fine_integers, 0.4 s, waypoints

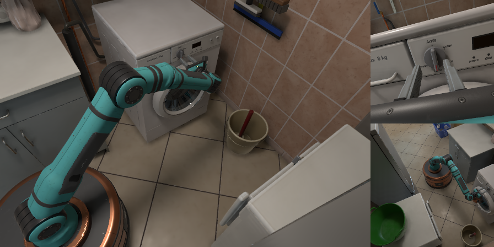R 147 965 766, -90 43 0, 43 90 0, 40. Camera 595 36 1554, -24 55 -80, 88 48 6
14743,96505,76568,-3535,-15435,-3524,3989

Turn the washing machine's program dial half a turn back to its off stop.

13557,97324,76429,-3535,-15435,-3526,2389
